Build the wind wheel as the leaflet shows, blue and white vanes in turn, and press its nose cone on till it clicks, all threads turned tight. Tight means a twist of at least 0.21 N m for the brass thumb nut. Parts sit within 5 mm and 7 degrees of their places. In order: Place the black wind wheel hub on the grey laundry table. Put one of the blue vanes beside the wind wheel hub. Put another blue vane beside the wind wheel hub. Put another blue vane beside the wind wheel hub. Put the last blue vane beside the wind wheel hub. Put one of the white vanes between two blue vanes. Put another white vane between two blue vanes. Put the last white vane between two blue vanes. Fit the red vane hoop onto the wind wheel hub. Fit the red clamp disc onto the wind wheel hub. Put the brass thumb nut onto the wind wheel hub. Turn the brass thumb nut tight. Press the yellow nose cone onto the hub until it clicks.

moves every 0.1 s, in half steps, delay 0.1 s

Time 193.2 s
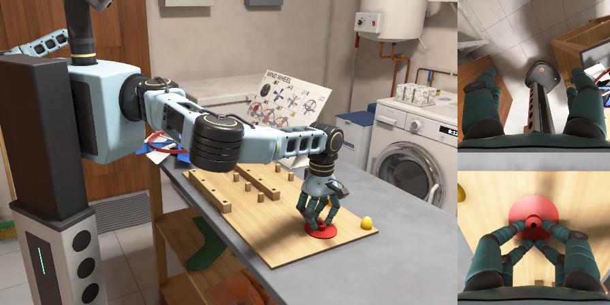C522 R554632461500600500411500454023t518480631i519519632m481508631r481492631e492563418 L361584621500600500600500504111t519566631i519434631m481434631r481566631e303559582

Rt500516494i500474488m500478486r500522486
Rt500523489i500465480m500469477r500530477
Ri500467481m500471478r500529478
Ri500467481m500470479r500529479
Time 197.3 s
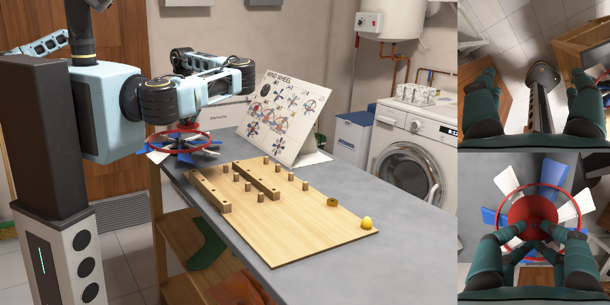C522 R458604587501600498411500454018t518483630i519516631m481505630r481495630e506553524 L361585622500600500600500504111t519566631i519434631m481434631r481566631e303560582

R455528551
R476528526
R489520509
hold
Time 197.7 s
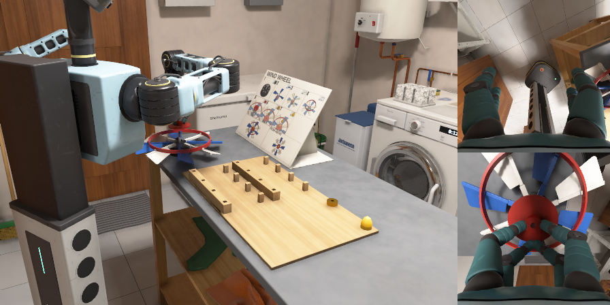C522 R451608596500600499411500454018t518483630i519516631m481505630r481495630e496555534 L361585622500600500600500504111t519566631i519434631m481434631r481566631e303560582

hold
hold
hold
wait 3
R502498496
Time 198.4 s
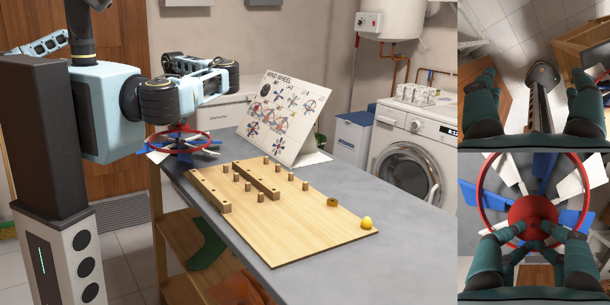C522 R451609596500600500411500454018t518483630i519516631m481505630r481495630e495555534 L361585622500600500600500504111t519566631i519434631m481434631r481566631e303560582

hold
hold
R502498496
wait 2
R502506496500500502500
R502512496498500504500
R502514496
R502512498
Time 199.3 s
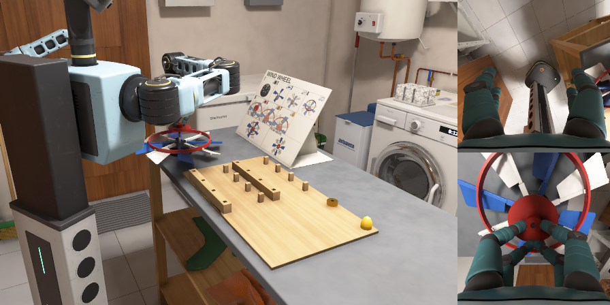C522 R451609596500600500411500454018t518483630i519516631m481505630r481495630e496556533 L361585622500600500600500504111t519566631i519434631m481434631r481566631e303560582

hold
hold
hold
hold
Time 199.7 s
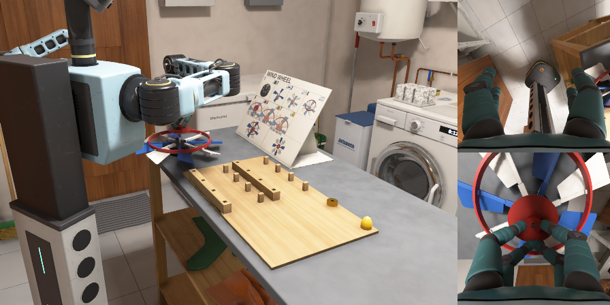C522 R451611596499600499411498454018t518483630i519516631m481505630r481495630e496557534 L361585622500600500600500504111t519566631i519434631m481434631r481566631e303560582

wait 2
R500500496
R498504496
R498508498
R500512498
R500514498
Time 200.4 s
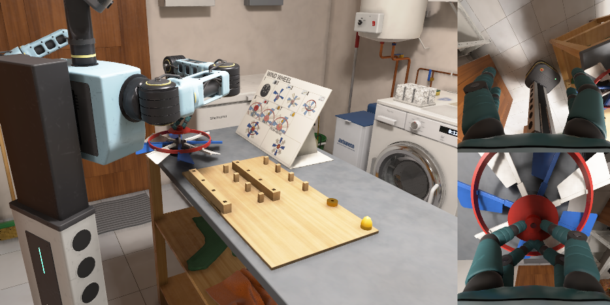C522 R451612596499600499411498454018t518483630i519516631m481505630r481495630e496557534 L361585622500600500600500504111t519566631i519434631m481434631r481566631e303560582

R500514496
R500514496
R500514496
R500514498
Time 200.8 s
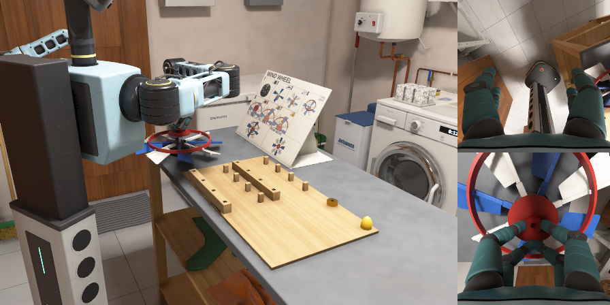C522 R451615596499600499411498454018t518483630i519516631m481505630r481495630e496558534 L361585622500600500600500504111t519566631i519434631m481434631r481566631e303560582

R500514498
R500514498
R500514496
R502516496
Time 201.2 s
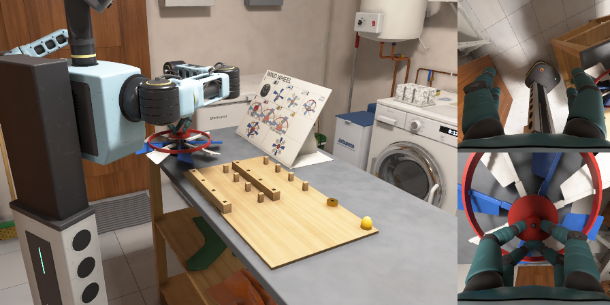C522 R451617596499600499411498454018t518483630i519516631m481505630r481495630e496559534 L361585622500600500600500504111t519566631i519434631m481434631r481566631e303560582

R502516496
R502516496
R500514498
R500514498
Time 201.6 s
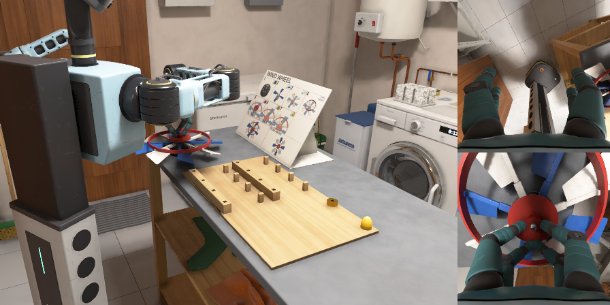C522 R451620596499600499411498454018t518483630i519516631m481505630r481495630e496561534 L361585622500600500600500504111t519566631i519434631m481434631r481566631e303560582

R500514498
R500512496
R500510496
hold
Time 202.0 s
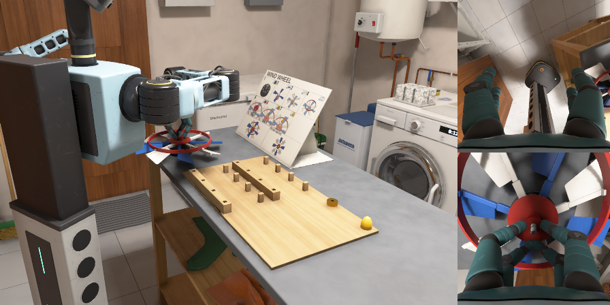C522 R451622596499600499411498454018t518483630i519516631m481505630r481495630e495562534 L361585622500600500600500504111t519566631i519434631m481434631r481566631e303560582

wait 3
Rt500511496i500481492m500484491r500516491
Rt500501500i500501500m500501500r500501500
Rt500498500i500502500m500502500r500498500
Rt500496500i500504500m500504500r500496500
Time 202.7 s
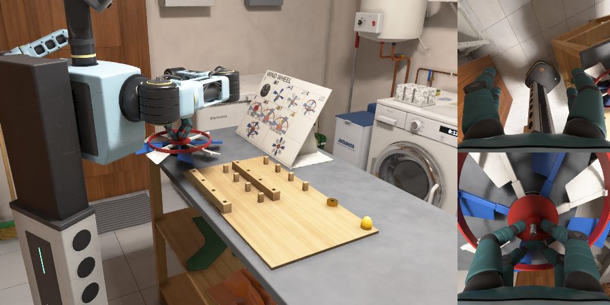C522 R451623596499600499411498454020t518482630i519518631m481507630r481494630e496562534 L361585622500600500600500504111t519566631i519434631m481434631r481566631e303560582

Rt500489500i500510500m500515500r500484500
Rt500479500i500518499m500524500r500475500
Rt500486501i500514500r500475501
Rt500494501i500508500m500515500r500478500
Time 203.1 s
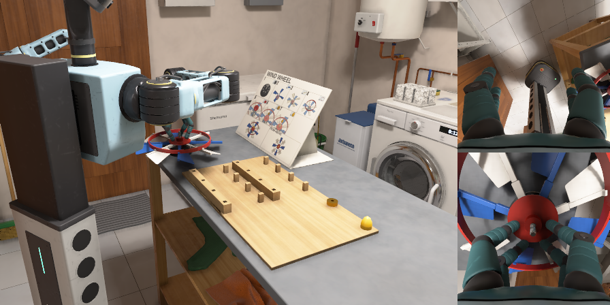C522 R451623596499600499411498454047t518467630i519530631m481523631r481479631e495562534 L361585622500600500600500504111t519566631i519434631m481434631r481566631e303560582

Rt500503500i500501500r500489500
Rr500497500
Ri500496500m500497500r500506500
Rt500505500i500490499m500491499r500513499
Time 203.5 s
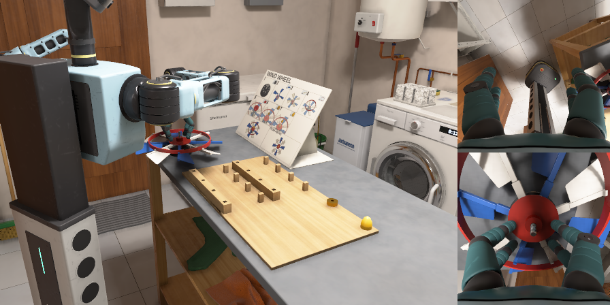C522 R451623596499600499411498454051t518466631i519534631m481533631r481465631e495562534 L361585622500600500600500504111t519566631i519434631m481434631r481566631e303560582

Rt500500501i500500501m500501500r500501500
R500498498i500502500
R500494498
R500488498t501499500
